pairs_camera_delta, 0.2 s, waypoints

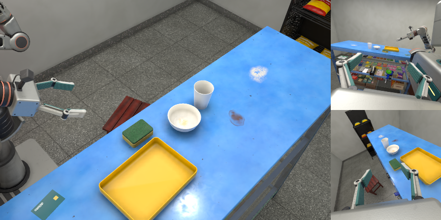R -265 -31 950, 72 5 69, 45 73 -52, 98. L -616 -410 1249, 78 54 -33, -63 62 -46, 144. Camera 933, 5 -66 -75

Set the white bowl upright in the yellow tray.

R: position x=+39 y=+0 z=+28 rotation rx=-7.5 ry=-4.9 rz=-2.2 grip=-40 | L: position x=+0 y=+0 z=+0
